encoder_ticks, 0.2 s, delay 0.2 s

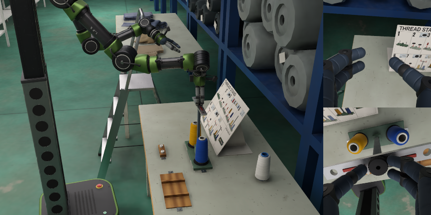R joints 24 35 61 40 -100 87, 642 -392 1056, 0 -1 -100, -26 -96 1, 30, tips 0 -24 145, 12 23 147, -12 23 146. L joints 0 12 98 54 -73 57, 696 113 1164, 80 -18 -57, -22 -98 0, 36, tips 0 27 146, 12 -26 146, -12 -26 147. Torso joints 830. Base. Camera 44 -1885 1802, 24 87 -44, 96 -27 -2
2317,2441,2747,2500,915,3038,30,0,-24,145,12,23,147,-12,23,146,2053,2183,3160,2660,1220,2693,36,0,27,146,12,-26,146,-12,-26,147,830,0,0,2048

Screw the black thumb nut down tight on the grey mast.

2307,2505,2632,2457,795,2802,30,0,-24,145,12,23,147,-12,23,146,2053,2182,3162,2660,1220,2694,36,0,27,145,12,-26,146,-12,-26,147,830,0,0,2048
